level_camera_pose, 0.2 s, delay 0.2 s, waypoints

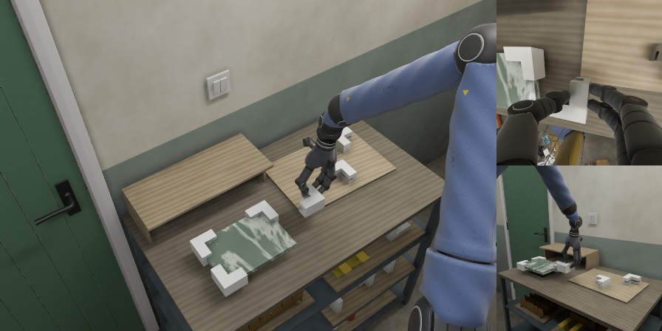R 160 1172 1060, -18 98 -11, 82 21 52, 30, tips 0 -27 176, 15 25 178, -15 25 178. Base. Camera 1305, -3 71 71, 100 4 0
R540793515482598489582521552030t500500500i500500500m500500500 B500500500

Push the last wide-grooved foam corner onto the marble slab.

R535793490481598488581522554015t500510497i500492497m500492497
